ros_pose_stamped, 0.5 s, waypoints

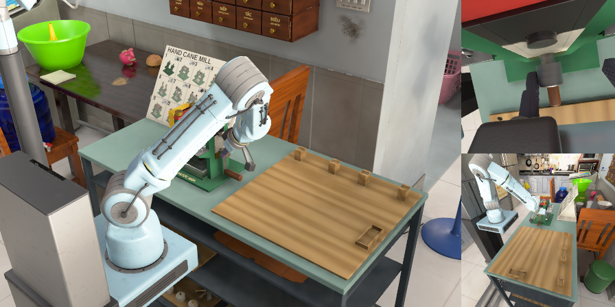R 477 49 108, 1 62 -79, 100 -1 0, 72. Base. Camera -562 -893 955, 64 57 -52, 65 -76 -3
pose: {position: {x: 0.4767, y: 0.0489, z: 0.1076}, orientation: {x: -0.672, y: -0.665, z: -0.234, w: 0.228}}
gripper: {position: 0.0720}
base: {forward: 0.0000, left: 0.0000, turn_left: 0.000}

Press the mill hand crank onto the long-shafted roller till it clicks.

pose: {position: {x: 0.4745, y: 0.0348, z: 0.1393}, orientation: {x: -0.672, y: -0.665, z: -0.234, w: 0.228}}
